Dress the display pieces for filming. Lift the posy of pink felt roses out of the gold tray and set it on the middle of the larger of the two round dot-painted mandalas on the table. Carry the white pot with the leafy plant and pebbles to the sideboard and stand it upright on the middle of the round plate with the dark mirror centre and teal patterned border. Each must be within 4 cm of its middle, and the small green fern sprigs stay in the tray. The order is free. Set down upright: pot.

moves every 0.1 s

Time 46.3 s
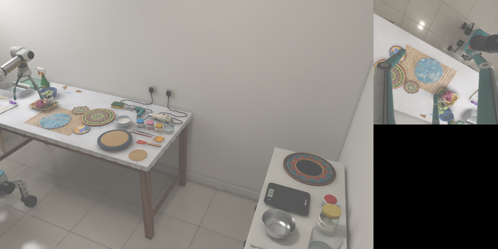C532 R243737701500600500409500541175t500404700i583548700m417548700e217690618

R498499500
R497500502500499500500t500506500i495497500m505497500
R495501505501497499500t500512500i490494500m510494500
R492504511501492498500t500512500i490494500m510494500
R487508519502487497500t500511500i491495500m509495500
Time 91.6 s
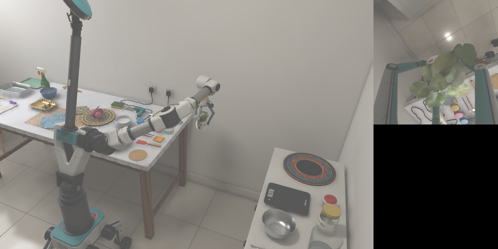C532 R530767660500600500401500489067t500465699i539524699m467520699e478710586

hold
B500497500
B500494499
B500488500
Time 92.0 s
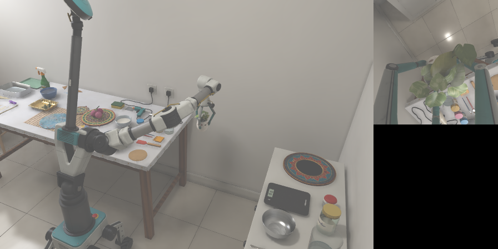C532 R531766659500600500401500489067t500465699i539524699m467520699e480710585

B499481500
B499475500
B499470500
B500465500
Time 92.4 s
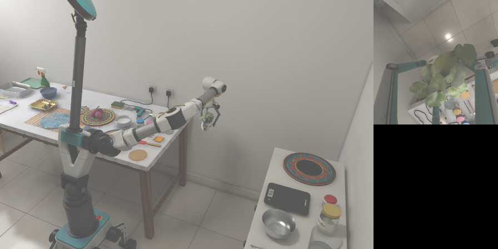C532 R540766654500600500401500489067t500465699i539524699m467520699e489711581

B500460500
B499455500
B499450500
Ri475489495m524490494 B499446499
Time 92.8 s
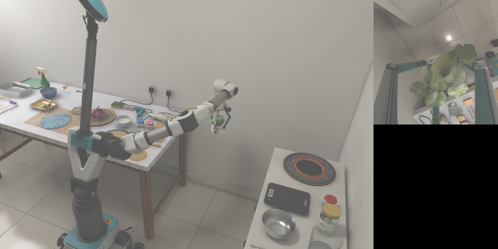C532 R554767648500600500401500489067t500465699i539524699m467520699e505711573

B499442499
B499439500
B499436500
B499434500
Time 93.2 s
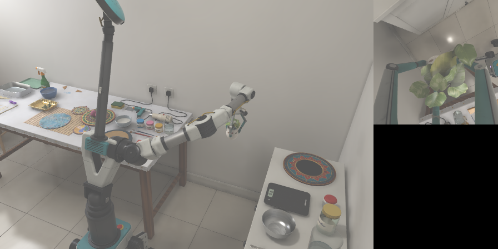C532 R579767635500600500401500489067t500465699i539524699m467520699e528711562

B499432500
B499430499
B499429499
B499429500
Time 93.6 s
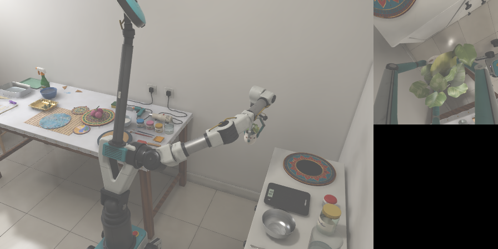C532 R602767624500600500401500489067t500465699i539524699m467520699e554711549

B498430500
B498431499
B499432499
B499433500
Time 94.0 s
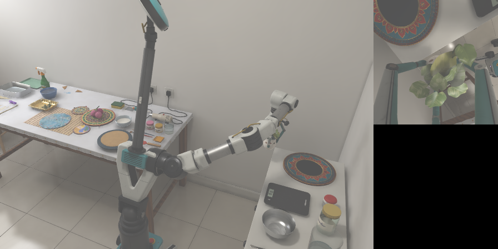C532 R632766609500600501401500489067t500465699i539524699m467520699e580711536

B499435500
B499438500
B499441499
Ri475488495m525491494 B499445500
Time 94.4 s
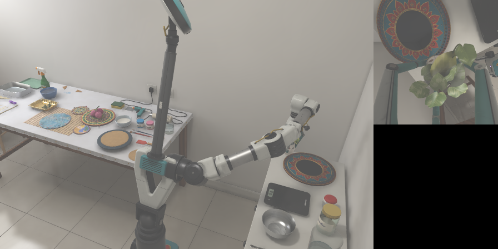C532 R655767597500600500401500489067t500465699i539524699m467520699e603711524

B499450500
B499454500
Ri476490495 B499459499
B500463500
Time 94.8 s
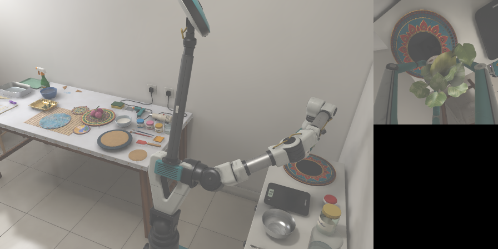C532 R671767589500600500401500489067t500465699i539524699m467521699e621710515

B500469500
B500474500
B499481499
B499486500
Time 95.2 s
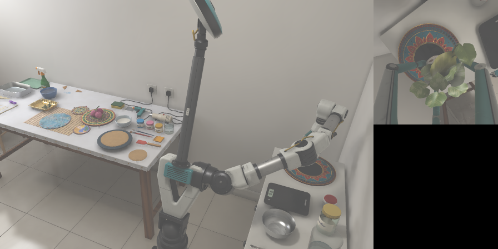C532 R682767584500600500401500489067t500465699i539524699m468521699e631710510

B500493500
hold
hold
hold
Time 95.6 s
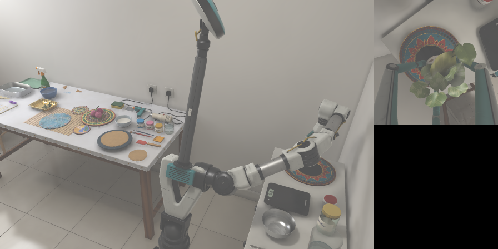C532 R684766583500600500401500489067t500465699i539524699m468521699e632710510

hold
hold
R500502501i475490495m524489494
R500506505
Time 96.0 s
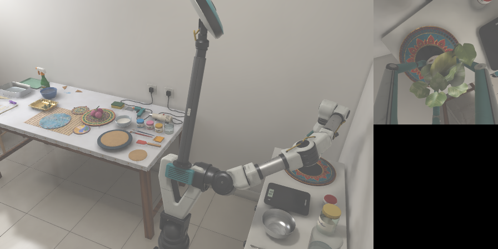C532 R684767583500600500401500489067t500465699i539524699m467521699e632711510

R502514512
R503522518
R503529518
R502531515
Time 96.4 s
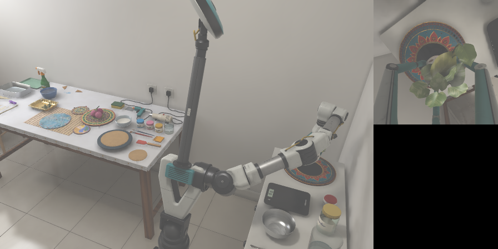C532 R686773587500600500401500489067t500465699i539524699m467521699e633713514

R500529509
R499525504
R498520501
R498516499
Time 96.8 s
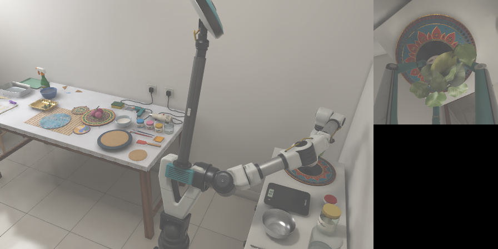C532 R686783590500600500401500489067t500465699i539524699m467521699e634716516

R498511499
R498508498
hold
R498501499
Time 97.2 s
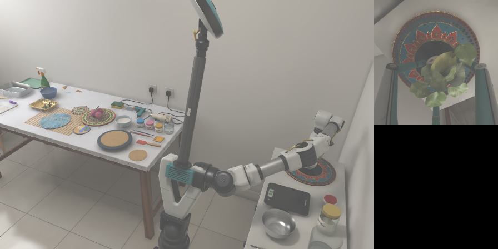C532 R686786590500600500401500489067t500465699i539524699m467521699e634717515

hold
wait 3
R498498499
R498499499
R498500499
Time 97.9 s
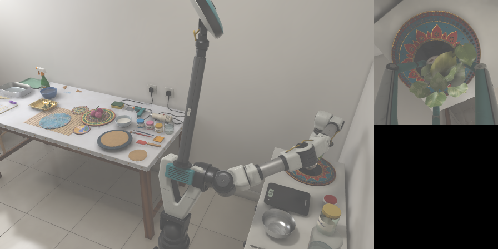C532 R686787590500600500401500489067t500465699i539524699m467521699e634717515

R498501499499500500500
R498501499
R498502499
hold
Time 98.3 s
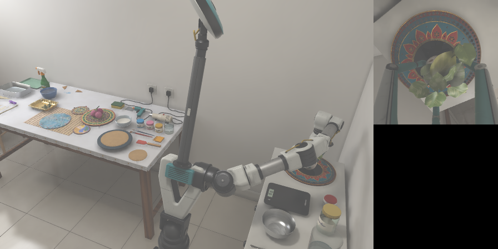C532 R686788590500600500401500489067t500465699i539524699m467521699e634718516

R498497499
hold
hold
hold
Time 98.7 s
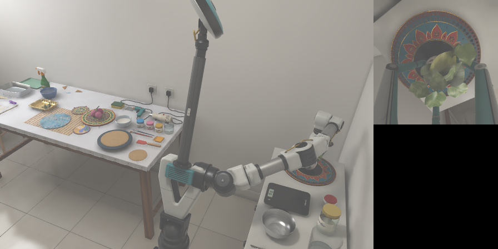C532 R686788590500600500401500489067t500465699i539524699m467520699e634718516

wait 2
R498498499t500506499i487495498m512495498
Rt500499500i500500501m500500501
Ri501500500m499500500
Rt500499500i501501500m499501500
Rt500498500i501501500m499501500
Rt500497500i502501500m498502500
